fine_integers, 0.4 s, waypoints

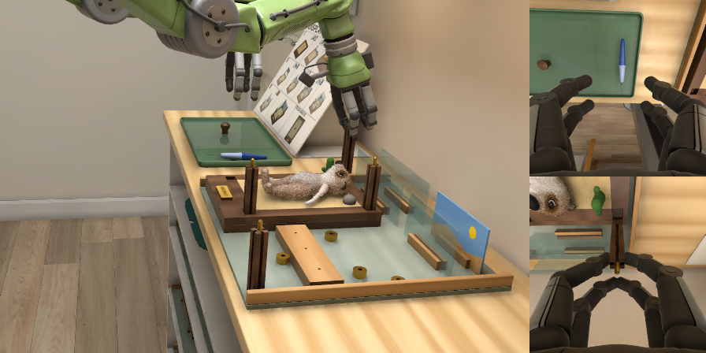R 629 91 139, 34 0 -94, -1 100 0, 10, tips 19 -13 145, 18 13 146, -18 3 145, -18 -6 146. L 440 301 160, -1 -1 -100, 0 -100 1, 65, tips 19 41 147, 18 -40 147, -18 -40 147, -18 40 147. Base. Camera 145 -1015 455, 25 91 -34, 97 -24 7
62881,9121,13887,-131,27935,7,1023,1904,-1332,14522,1842,1291,14563,-1842,325,14528,-1842,-554,14552,44006,30077,15990,31345,-28,-123,6462,1854,4053,14672,1842,-4010,14670,-1842,-4036,14672,-1842,4027,14662,0,0,0

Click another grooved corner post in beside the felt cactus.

61084,9214,13571,-332,27899,-17,0,1878,1953,12421,1842,-3420,10868,-1842,-4137,10552,-1842,3848,10664,43906,30022,16058,31355,-29,-107,6460,1853,4057,14660,1842,-4057,14664,-1842,-4085,14650,-1842,4017,14660,13,19,1
